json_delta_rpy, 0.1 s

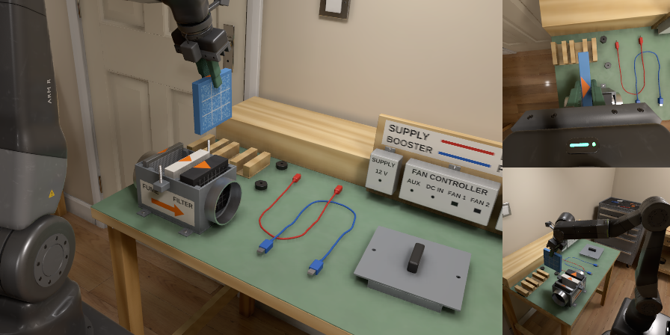R 589 78 268, 39 0 -92, 1 -100 0, 17. Base. Camera -202 -552 588, 74 48 -47, 56 -82 4

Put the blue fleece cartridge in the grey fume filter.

{"arm": {"position": {"x": -22.0, "y": 3.5, "z": -0.4}, "rotation": {"roll": 0.0, "pitch": -0.6, "yaw": 0.0}, "grip": 0.00}}
